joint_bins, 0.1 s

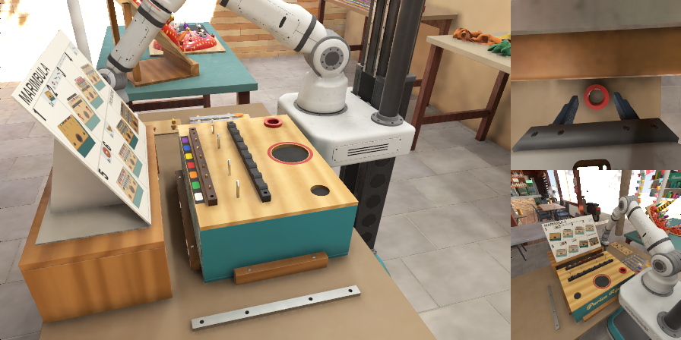R joints 11 54 87 22 44 -117, 656 -58 37, 0 26 -97, 100 0 0, 66. Torso joints 485. Base. Camera 593 982 609, -27 -80 -53, -95 31 1

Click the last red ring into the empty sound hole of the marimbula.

128 129 128 129 127 127 152 128 128 128 128
